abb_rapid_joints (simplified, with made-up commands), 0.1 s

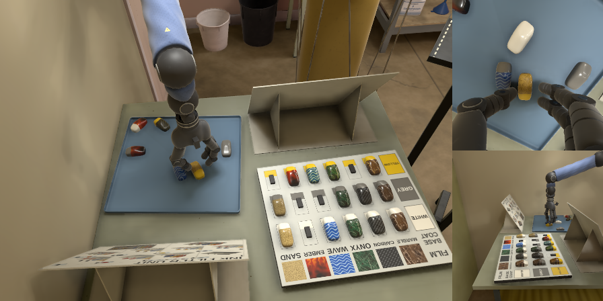R joints 87 66 -105 84 -72 0 -6, 732 -647 55, 0 0 -100, -42 91 0, 40, tips 0 -32 177, 15 30 178, -15 31 178. Torso joints 845. Base. Camera 1343 -518 886, -61 -4 -79, 2 100 -6
MoveAbsJ [87.2,65.8,-105.0,84.2,-72.4,0.3,-6.4], v10, fine, tool0;
g_MoveTo 39.6;
Set_thumb [0.0,-31.7,176.6];
Set_index [15.2,30.1,177.6];
Set_middle [-15.2,30.7,178.4];
Set_torso [844.6];
Set_base [0.0,0.0,0.0];

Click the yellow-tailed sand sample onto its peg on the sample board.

MoveAbsJ [86.0,65.6,-105.1,83.5,-71.3,0.2,-7.2], v80, fine, tool0;
g_MoveTo 40.2;
Set_thumb [0.0,-31.4,176.1];
Set_index [15.2,29.7,177.7];
Set_middle [-15.2,31.1,178.5];
Set_base [0.1,0.1,0.0];
